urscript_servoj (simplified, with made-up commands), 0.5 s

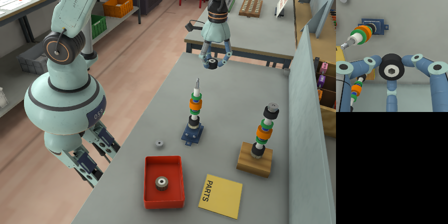R joints -12 19 85 -2 68 -50, 504 102 286, 1 0 -100, 48 88 1, 38, tips 0 -28 146, 23 13 146, -23 13 146. Torso joints 267. Base. Camera 621 -718 745, -25 72 -65, 94 33 1
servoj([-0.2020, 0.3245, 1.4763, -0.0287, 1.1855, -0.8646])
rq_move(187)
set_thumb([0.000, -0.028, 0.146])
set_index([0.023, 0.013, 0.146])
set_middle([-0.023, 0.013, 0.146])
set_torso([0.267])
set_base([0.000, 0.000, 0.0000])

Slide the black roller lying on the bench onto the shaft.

servoj([-0.0438, 0.2235, 1.5974, -0.0045, 1.1675, -1.0289])
rq_move(213)
set_thumb([0.000, -0.025, 0.145])
set_index([0.020, 0.011, 0.145])
set_middle([-0.020, 0.011, 0.145])
